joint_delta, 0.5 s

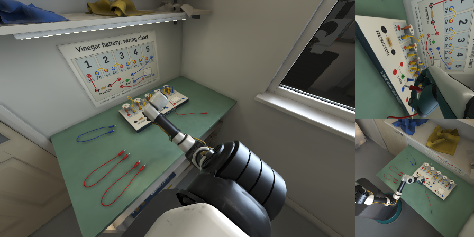R joints 18 25 101 -7 -77 -13, 513 -474 976, 2 -62 -79, 100 0 2, 1, tips 18 35 106, 18 57 107, 6 45 62, -10 43 56, -22 42 51. Torso joints 380. Base. Head -50 45. Camera 52 -68 1483, 44 -54 -72, -77 -64 1

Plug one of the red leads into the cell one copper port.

R518384469564666136499t502514492i503486491m500499500r500500500l500500500 B500500500
